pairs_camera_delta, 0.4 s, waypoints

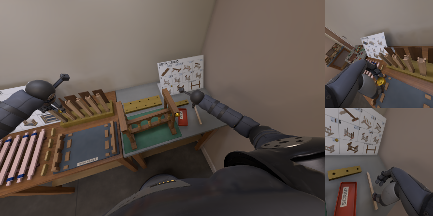R 224 -22 818, -1 56 83, 57 -67 47, 26, tips 15 26 125, 24 68 125, 6 68 125, -10 40 66, -22 39 60. L -517 8 598, -2 57 82, 94 30 -18, 19, tips 14 -26 124, 23 -60 125, 6 -61 125, -10 -42 56, -22 -42 51. Base. Head -18 55. Camera 809, 0 -57 -82

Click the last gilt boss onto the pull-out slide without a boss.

R: position x=+31 y=+23 z=+58 rotation rx=-0.1 ry=+15.3 rz=+21.0 grip=+1 thumb thumb_x=+0 thumb_y=-1 thumb_z=-1 index index_x=+0 index_y=-1 index_z=+1 middle middle_x=+0 middle_y=+0 middle_z=+0 ring ring_x=+0 ring_y=+0 ring_z=+0 little little_x=+0 little_y=+0 little_z=+0 | L: position x=+0 y=+0 z=+0 grip=-15 thumb thumb_x=+2 thumb_y=-16 thumb_z=-4 index index_x=-2 index_y=+9 index_z=-3 middle middle_x=-1 middle_y=+7 middle_z=-3 ring ring_x=+0 ring_y=+0 ring_z=+1 little little_x=+1 little_y=+1 little_z=+1 | base forward=+0 left=+0 turn_left=+0.0 | head pan=+0.1 tilt=+0.0
